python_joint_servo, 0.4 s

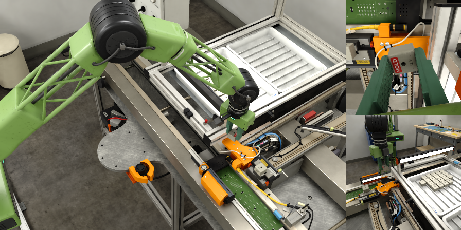R joints 11 48 86 0 46 -32, 947 -179 263, 1 -1 -100, -36 93 -1, 32. Torso joints 789. Base. Camera 344 -884 1380, 30 59 -74, 89 -45 0
arm.servo_j([0.197, 0.829, 1.509, -0.006, 0.794, -0.556])
arm.gripper.move(0.032)
torso.move(0.789)
base.move(0.000, 0.000, 0.000)

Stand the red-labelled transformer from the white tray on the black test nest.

arm.servo_j([0.213, 0.837, 1.640, -0.006, 0.660, -0.333])
arm.gripper.move(0.022)
